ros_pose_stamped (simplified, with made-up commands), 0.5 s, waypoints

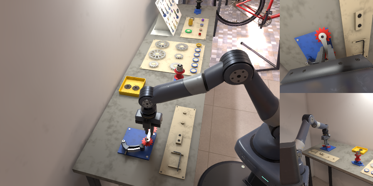R 505 -316 80, -1 0 -100, -70 72 1, 13. Base. Camera 838 255 929, -34 -66 -67, -87 49 -4
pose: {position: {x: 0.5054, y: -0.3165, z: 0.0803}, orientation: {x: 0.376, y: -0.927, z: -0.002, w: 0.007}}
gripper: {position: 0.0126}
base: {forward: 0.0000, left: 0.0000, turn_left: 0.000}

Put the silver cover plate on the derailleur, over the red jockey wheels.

pose: {position: {x: 0.5068, y: -0.3157, z: 0.0764}, orientation: {x: 0.372, y: -0.928, z: 0.001, w: 0.004}}
gripper: {position: 0.0000}
base: {forward: -0.0001, left: -0.0002, turn_left: 0.000}
